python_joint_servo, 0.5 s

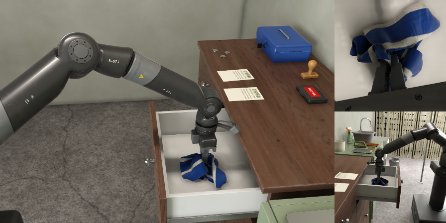R joints 44 64 -39 71 42 59 1, 353 -646 749, 0 0 -100, -100 -1 0, 6. Camera -505 -439 1522, 83 -8 -56, -10 -100 0
arm.servo_j([0.765, 1.122, -0.685, 1.239, 0.733, 1.024, 0.021])
arm.gripper.move(0.006)

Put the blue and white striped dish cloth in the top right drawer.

arm.servo_j([0.759, 1.113, -0.698, 1.240, 0.735, 1.038, 0.019])
arm.gripper.move(0.046)
